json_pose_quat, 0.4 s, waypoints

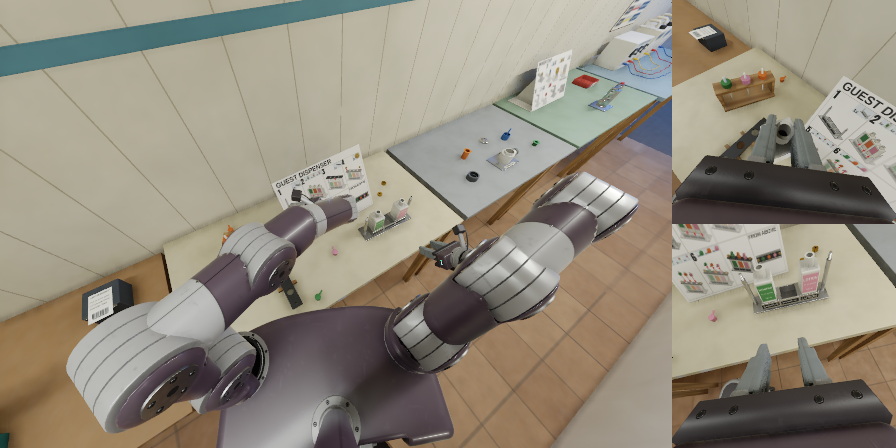R 340 -381 1026, 68 25 -69, 34 -94 0, 38. L 447 71 1140, 42 67 -61, 85 -53 0, 23. Base. Camera 13 -12 1716, 56 -8 -82, -14 -99 0
{"right": {"position": [0.340, -0.381, 1.026], "rotation": [0.068, -0.907, -0.158, -0.385], "gripper": 0.038}, "left": {"position": [0.447, 0.071, 1.140], "rotation": [0.214, -0.783, -0.438, -0.386], "gripper": 0.023}, "base": [0.000, 0.000, 0.000]}

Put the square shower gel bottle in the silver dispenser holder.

{"right": {"position": [0.339, -0.381, 1.026], "rotation": [0.068, -0.906, -0.159, -0.385]}, "left": {"position": [0.394, -0.077, 1.138], "rotation": [0.216, -0.780, -0.446, -0.382], "gripper": 0.001}}
